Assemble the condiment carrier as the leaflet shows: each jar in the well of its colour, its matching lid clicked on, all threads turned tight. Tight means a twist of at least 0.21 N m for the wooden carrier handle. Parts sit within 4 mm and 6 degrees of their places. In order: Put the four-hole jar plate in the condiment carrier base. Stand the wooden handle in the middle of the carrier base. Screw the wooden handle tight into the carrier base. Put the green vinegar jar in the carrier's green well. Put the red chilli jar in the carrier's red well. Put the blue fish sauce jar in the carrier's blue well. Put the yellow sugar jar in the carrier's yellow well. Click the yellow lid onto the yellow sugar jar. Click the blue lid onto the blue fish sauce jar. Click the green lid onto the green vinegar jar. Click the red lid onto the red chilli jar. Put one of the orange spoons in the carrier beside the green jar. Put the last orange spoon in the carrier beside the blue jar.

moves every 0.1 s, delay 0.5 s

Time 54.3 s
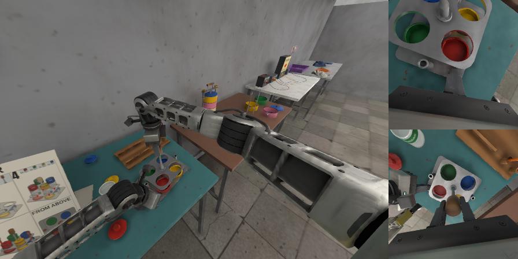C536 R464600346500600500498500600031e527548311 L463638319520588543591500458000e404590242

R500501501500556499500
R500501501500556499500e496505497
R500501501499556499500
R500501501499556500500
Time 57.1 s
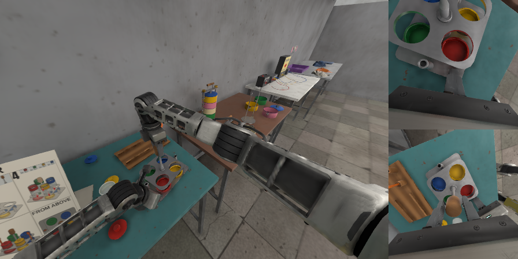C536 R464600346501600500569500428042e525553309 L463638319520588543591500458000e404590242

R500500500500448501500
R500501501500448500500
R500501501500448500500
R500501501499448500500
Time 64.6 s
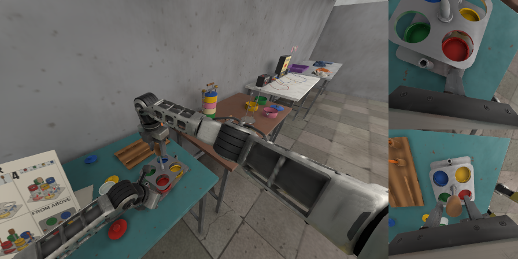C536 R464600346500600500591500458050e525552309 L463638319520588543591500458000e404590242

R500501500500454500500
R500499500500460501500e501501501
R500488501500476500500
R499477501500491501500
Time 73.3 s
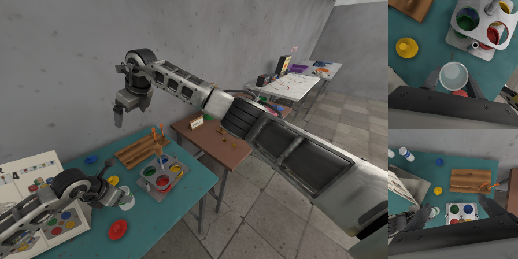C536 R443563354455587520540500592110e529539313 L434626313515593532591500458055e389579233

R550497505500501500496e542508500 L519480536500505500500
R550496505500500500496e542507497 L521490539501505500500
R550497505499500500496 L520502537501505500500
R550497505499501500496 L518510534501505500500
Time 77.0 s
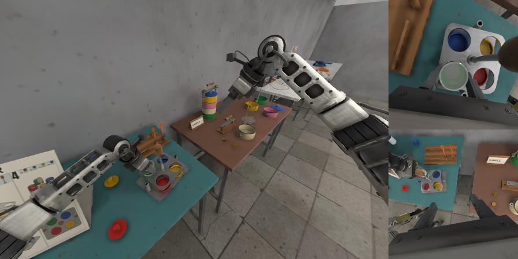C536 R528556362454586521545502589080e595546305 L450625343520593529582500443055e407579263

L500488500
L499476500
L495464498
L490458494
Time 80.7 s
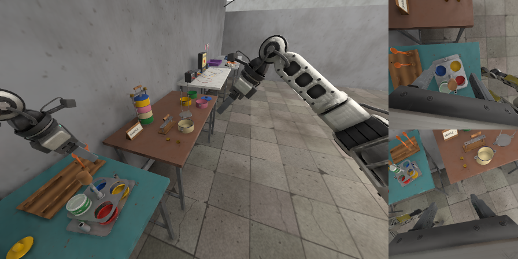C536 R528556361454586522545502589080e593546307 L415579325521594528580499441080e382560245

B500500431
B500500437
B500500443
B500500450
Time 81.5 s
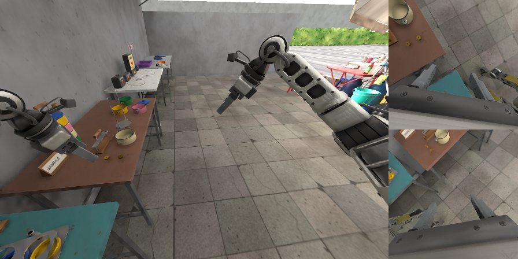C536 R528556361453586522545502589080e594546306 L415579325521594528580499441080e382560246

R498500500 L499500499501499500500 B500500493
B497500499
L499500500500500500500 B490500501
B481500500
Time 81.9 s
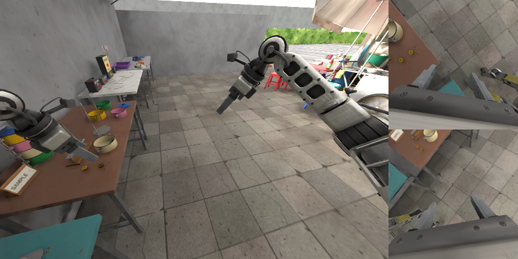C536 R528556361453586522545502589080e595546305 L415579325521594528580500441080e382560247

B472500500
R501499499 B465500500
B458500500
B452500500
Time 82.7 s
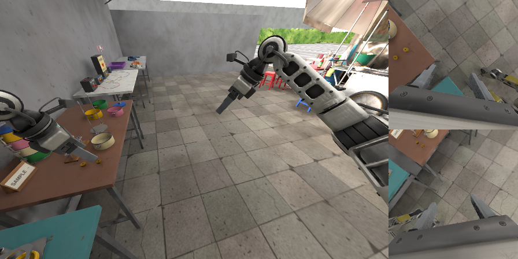C536 R528556361454586521545502589080e595546306 L414579325521594528581500441080e382560250

B431500500
B430500500
B429500501
B429500501
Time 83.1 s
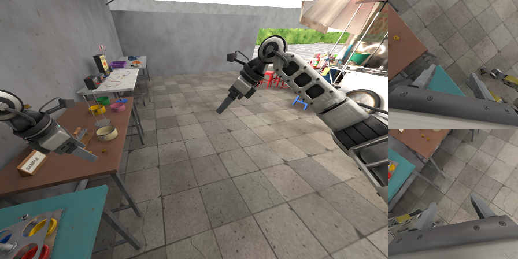C536 R528556362454586522545502589080e594546308 L414579325521594528581500441080e382560251

B430500500
B432500500
B435500500
B440500500
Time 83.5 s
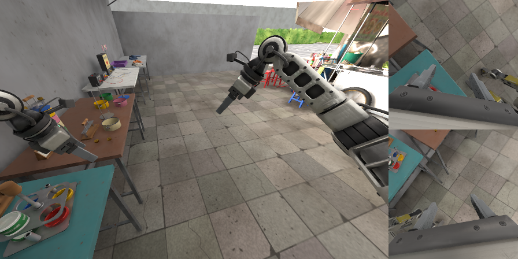C536 R528556362454586522545502589080e594546308 L414579325521594528581500441080e382560252

B445500500
B450500500
B456500500
B463500500
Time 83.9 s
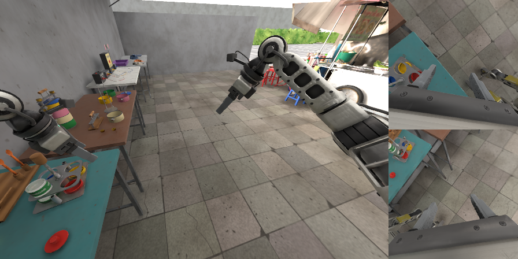C536 R528556362454586522545502589080e594546308 L414579325521594528581500441080e382560252

B470500500
B478500500
B486500500
B494500501
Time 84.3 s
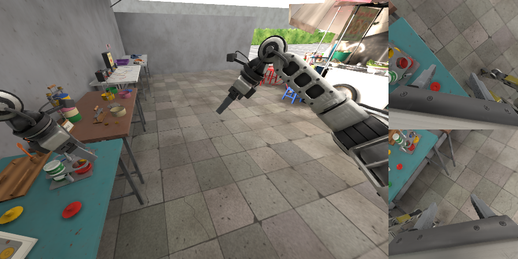C536 R528556362454586522545502589080e595546307 L414579325521594529581500441080e382560250

B499500509
B501500524
R498500500 L499500500 B500500542
L498500499 B500500556
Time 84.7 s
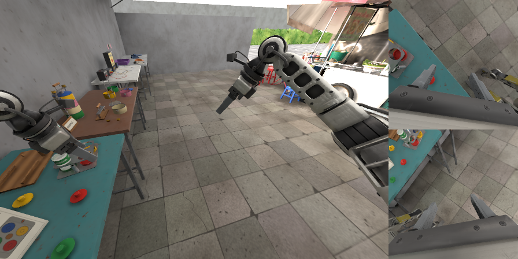C536 R528556362454586522545502589080e595546305 L414579325521594529581500441080e382560249

B500500563
L499500499 B500500563
R500500500 B499500557
B499500546
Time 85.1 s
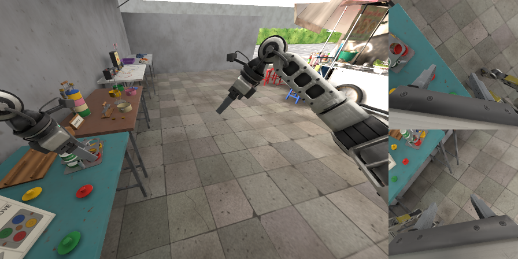C536 R528556362453586522545502589080e596546303 L414579325521594528581500441080e383560250

L501500500 B500500530
L502500501
R503500501 L502501502
hold
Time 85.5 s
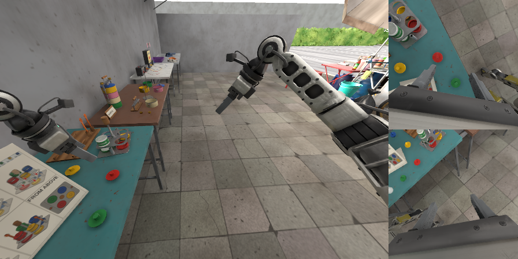C536 R527556361454586521545502589080e597546302 L414579325521594528581500441080e383560250

hold
hold
R499501500
hold
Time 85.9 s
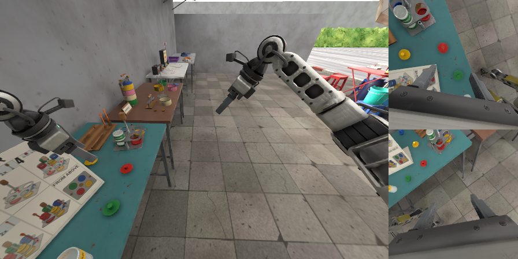C536 R527556361454586522545502589080e595546305 L414579325521594528581500441080e382560247

hold
L498499501501499499500
L489494504504496497500
L478488507508492494500
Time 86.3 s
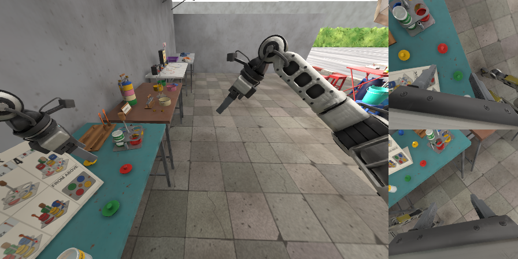C536 R528556362454586522545502589080e595546304 L414579325521594528581500441080e383560248

L465481509513487492500
L456477509515484490500
L451475507515484491500
L449476504515484493500
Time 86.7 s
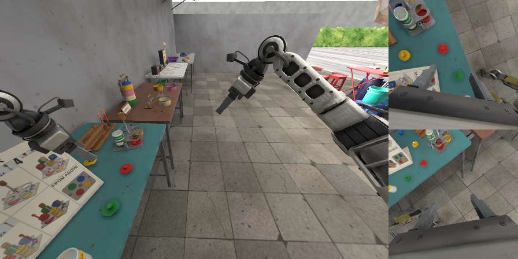C536 R528556361454586522545502589080e595546304 L414579325522593530582500442080e382560248

L448478499514485495500
L447480495512485496500
L446483492510485497500e495492475
L446485489510486497500e497494475
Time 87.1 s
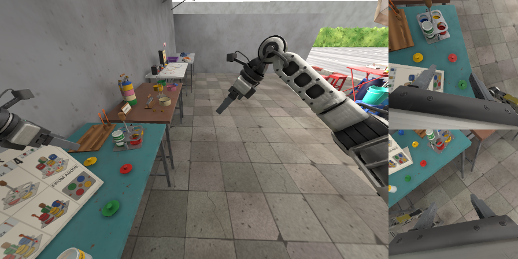C536 R528556362454586522545502589080e595546304 L398570329525582551591498459080e378558239

L447487486509486498500
L447488483508486500500
L449486481507487501500
L451485478507488501500e500496483
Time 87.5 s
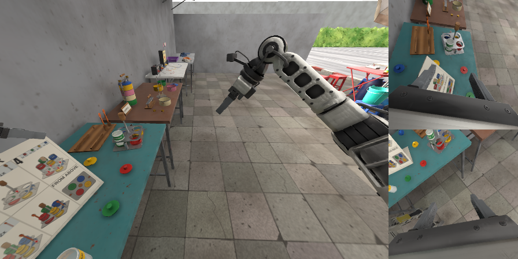C536 R528556362454586522545502589080e595546304 L375561328517569571598497480080e375554226

L453485473507488500500e502505487
L456486468506488500500e505514489
L459486464505489500500
L463487460505489500500
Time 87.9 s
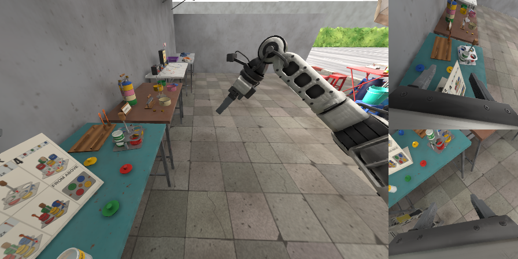C536 R528556362454586522545502589080e595546304 L352555322502559581600496500080e373551216

L467484458505489502500
L470479458505490503500
L473474458505491504500
L477472457506491505500
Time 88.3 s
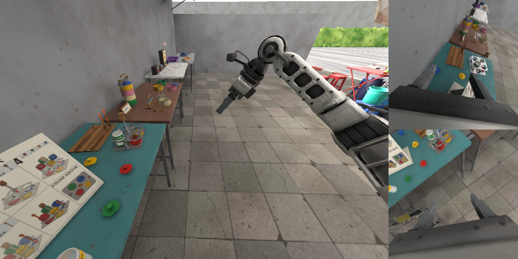C536 R528556362454586522545502589080e595546304 L332549310488551585598495517080e374552210

L480471456507491505500
L483470456507491506500
L487468455508492506500
L490468455509492506500
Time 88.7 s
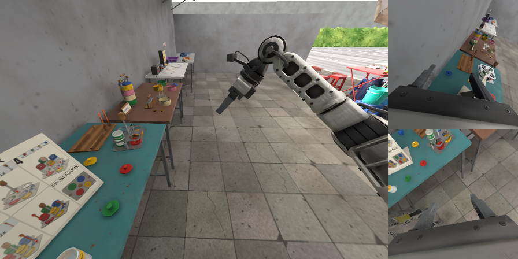C536 R528556362454586522545502589080e595546304 L318541292474543586595496531080e377558206

L493468454509492507500
L496468454510492507500
L499469453512493507500
L502471452512493507500
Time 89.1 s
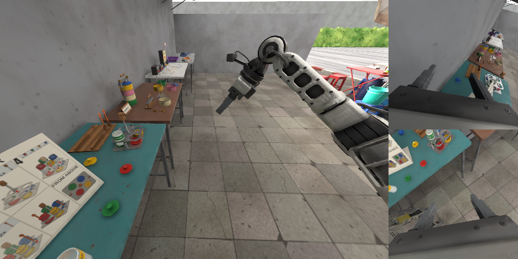C536 R528556362454586522545502589080e595546304 L309528273459531586590500543080e378561204

L502479449512492506500
L500490449512491504500
L493512459509492500500
L489529473505493496500
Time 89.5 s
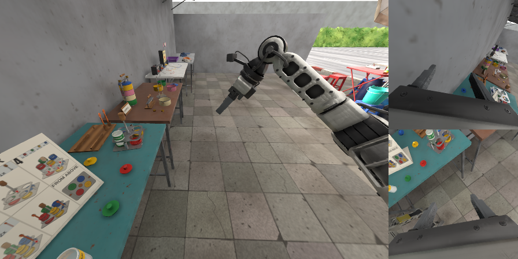C536 R528556362454586522545502589080e595546304 L307514252447514584585501553080e379563204

L492533493500497495500
L498530508496500494500
L500538513491501492500
L499552511486501489500
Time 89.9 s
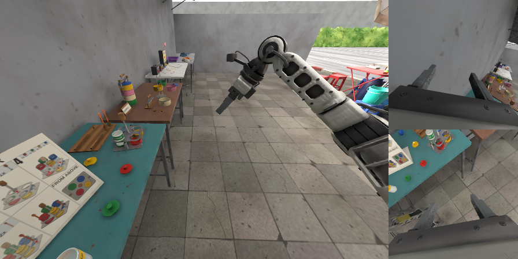C536 R528556362454586522545502589080e595546304 L307507231437495578578497563080e381567204

L498559509484502488500e509511494
L499559508484502488500e509510495
L499559508484501488500
L499559507484501488500
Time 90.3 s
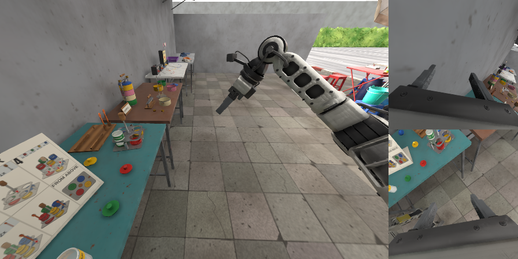C536 R528556361454586522545502589080e595546304 L304521229434502575575492566080e385574205

L500559506485501488500
L500559506485501488500
L500558507484501488500e504503497
L500557506484501488500e501501499
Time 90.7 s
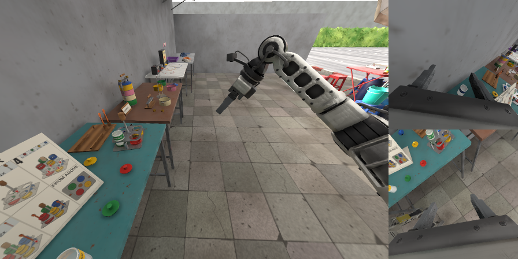C536 R528556361454586522545502589080e595546304 L304546233438530573575494566080e389578202

L501557506484501488500e500499499
L501553505485501489500e498497500
L500533503491501494500
L500511501497500498500
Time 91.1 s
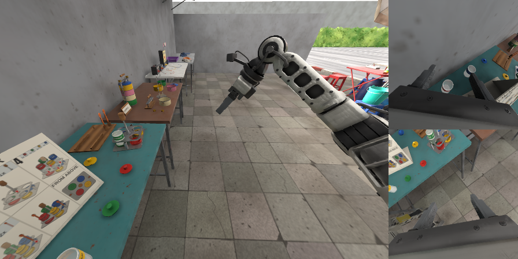C536 R528556362454586522545502589080e595546304 L304572236447556563575496566080e392581199

hold
hold
hold
hold
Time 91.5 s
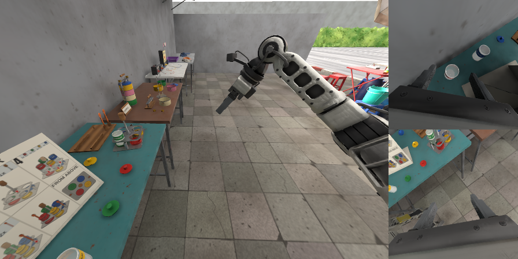C536 R528556362454586522545502589080e595546304 L304595238459577549576498565080e392581198

L500521502494501496500
L500541504489501492500
L500542504489500491500
L500529502492500494500
L501514501496500497500
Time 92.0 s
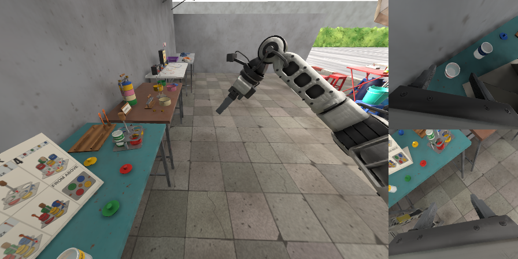C536 R528556361454586522545502589080e595546304 L304596238459578548575499566080e392581199

L501504500
hold
hold
L500500500
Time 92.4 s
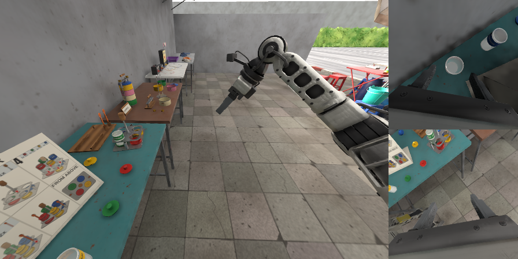C536 R528556361454586522545502589080e595546304 L304610240468587538576500565080e390579200

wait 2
L498509505
L495519510500501500500
L493524512e496501515
L492523511
L494520508
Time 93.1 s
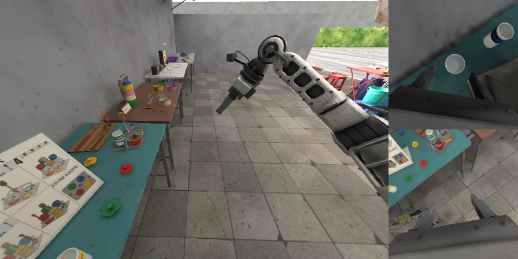C536 R528556362454586522545502589080e595546304 L304612240469588536576500565080e389578200

L495514506
L497508503
hold
L500500500
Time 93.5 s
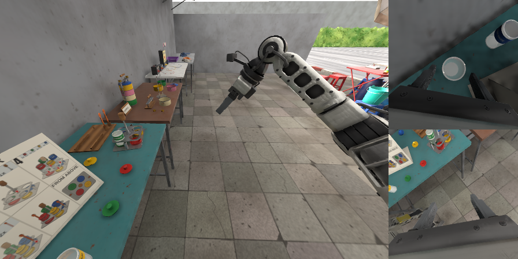C536 R528556361454586522545502589080e595546304 L302620244470588536577500564080e388578204

L500500500500500500471
L500500500
hold
hold
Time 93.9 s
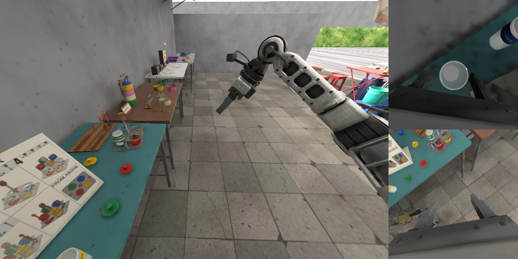C536 R528556361454586522545502589080e595546304 L300626246470588536577500564080e387577208

hold
hold
L500489500500501500500
L500477500500503500500
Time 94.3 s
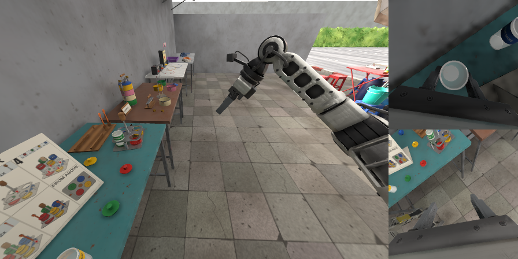C536 R528556362454586522545502589080e595546304 L300626246470588536577500564055e387577208

L501464500499506500500
L501457500499509500500e491485496
L502452502500510499500e489483499
L503452505500511499500
L505452510500511500500
L508454515500511500500
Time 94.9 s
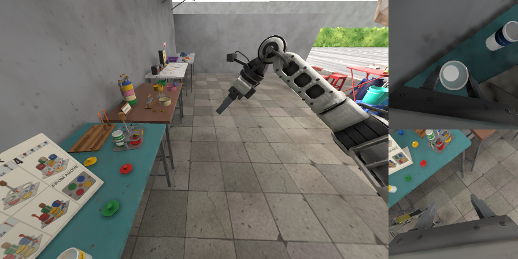C536 R528556362454586522545502589080e595546304 L300619246471588537578500562055e386576207

L512459522500511500500
L515464528500511500500
L518472532501511500500
L519480533501511500500e496493510
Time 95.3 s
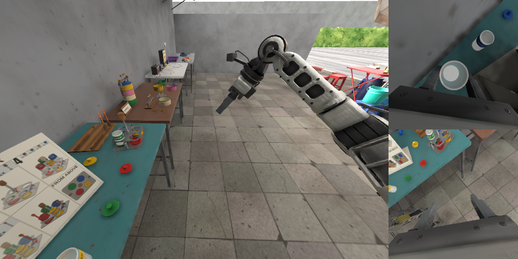C536 R528556361454586522545502589080e595546304 L301598247477589540587500549055e382569206

L516490528501509500500e498498510
L512496520500506499500
L507500510500503499500
hold
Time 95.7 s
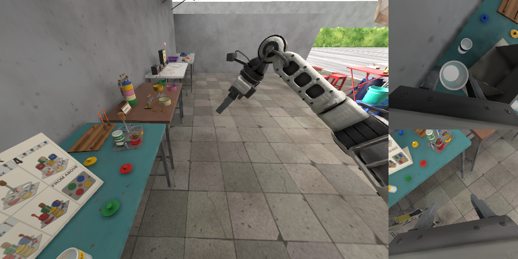C536 R528556362454586522545502589080e595546304 L307581257484589543594500535055e378561207

hold
hold
B501500499
B505500492
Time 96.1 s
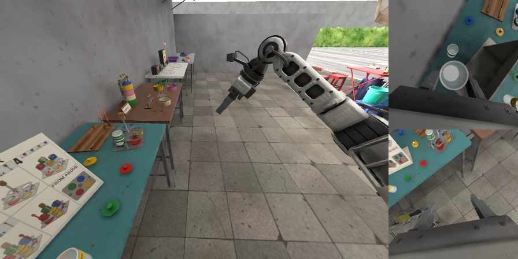C536 R528556361454586522545502589080e595546304 L313578268489589545597500523055e376559210

B513500479
R501501501 L501500502 B523499463
L501500504 B532498450
R502501502 B538498440
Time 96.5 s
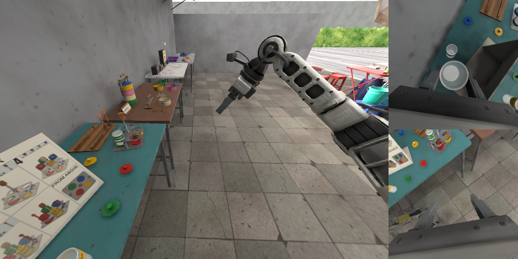C536 R528556362454586522545502589080e595546304 L313578268490589545597500523055e376559211

B543498432
L500500501 B545497428
B546497427
R501501500 B544497431
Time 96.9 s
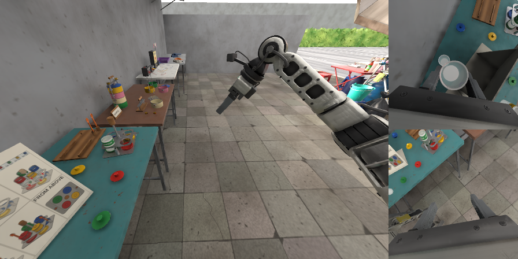C536 R528556362454586522545502589080e594546305 L314578268490589545597499523055e377559207

B539498437
B533498447
L500499498 B525499459
R499499499 L500499498 B517499473
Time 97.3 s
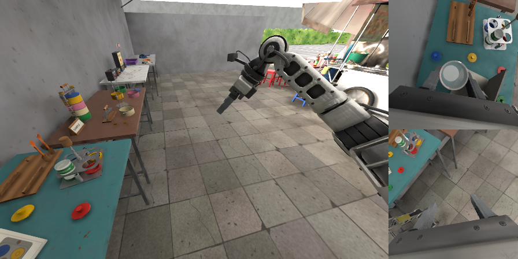C536 R528556361454586522545502589080e594546304 L314578269490589545597499523055e377559205

L500499497 B508500489
R498499499 L499499496 B505500505
L499500497 B511500521
B521501535
